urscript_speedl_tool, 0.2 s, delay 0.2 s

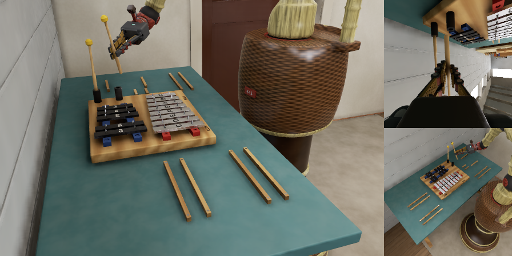R -269 291 1159, -34 30 -89, 93 0 -36, 11. Base. Camera 488, 0 46 89, 100 1 0

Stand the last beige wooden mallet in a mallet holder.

speedl(in_tool([0.041, 0.016, 0.022, 0.01, -0.29, 0.03]), a=5)
rq_move(255)
set_base([0.000, 0.000, 0.00])
